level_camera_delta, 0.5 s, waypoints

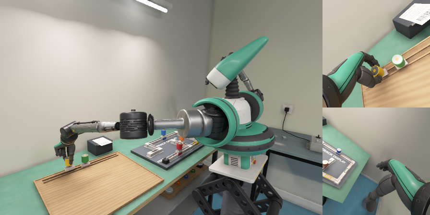R 394 85 1295, 0 100 0, -75 0 66, 96, tips 15 -12 123, 21 106 124, 4 106 125, -13 107 122, -28 104 102. L -446 454 790, 0 100 0, 72 0 -70, 28, tips 15 -26 124, 24 -68 125, 6 -69 125, -10 -41 57, -21 -41 51. Base. Camera 1351, 1 21 98, 100 -3 0

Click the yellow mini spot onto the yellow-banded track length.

R500500500 L530440515501500499485t502478493i499510497m500511496r500498499l500500500 B500500500
